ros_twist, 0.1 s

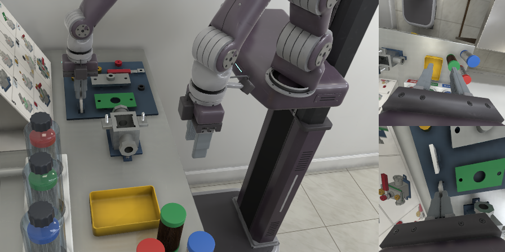R 564 -76 922, 1 1 -100, -100 -1 -1, 6. L 355 362 1114, 0 0 -100, 0 100 0, 43. Base. Camera 607 945 1698, -28 -71 -65, -96 25 14

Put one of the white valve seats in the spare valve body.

right_twist: {linear: {x: -0.014, y: 0.024, z: 0.155}, angular: {x: -0.01, y: 0.01, z: -0.18}}
right_gripper: {position: 0.000}
left_twist: {linear: {x: 0.000, y: 0.000, z: 0.000}, angular: {x: 0.00, y: 0.00, z: 0.00}}
left_gripper: {position: 0.043}
cmd_vel: {linear: {x: 0.000, y: 0.000}, angular: {z: 0.00}}
